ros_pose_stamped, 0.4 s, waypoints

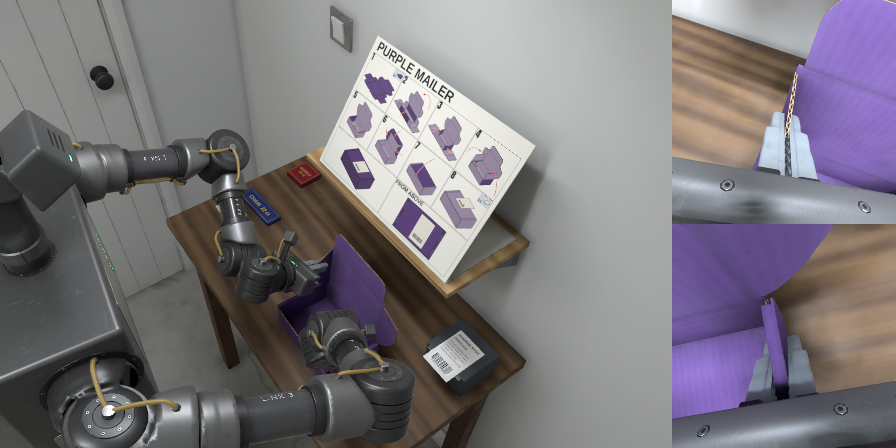R 547 -104 25, 55 5 -84, 9 -100 0, 9. L 541 92 156, 81 23 -54, 26 -96 -2, 2. Base. Camera 181 -644 1212, 32 59 -74, 88 -48 0
right_pose: {position: {x: 0.5470, y: -0.1036, z: 0.0249}, orientation: {x: -0.957, y: -0.042, z: -0.287, w: 0.013}}
right_gripper: {position: 0.0089}
left_pose: {position: {x: 0.5415, y: 0.0923, z: 0.1564}, orientation: {x: -0.870, y: -0.111, z: -0.474, w: 0.072}}
left_gripper: {position: 0.0021}
base: {forward: 0.0000, left: 0.0000, turn_left: 0.000}

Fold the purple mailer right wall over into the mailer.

right_pose: {position: {x: 0.5484, y: -0.1037, z: 0.0224}, orientation: {x: -0.950, y: -0.048, z: -0.307, w: 0.016}}
right_gripper: {position: 0.0239}
left_pose: {position: {x: 0.5429, y: 0.1124, z: 0.1545}, orientation: {x: -0.863, y: 0.138, z: -0.475, w: -0.106}}
left_gripper: {position: 0.0262}
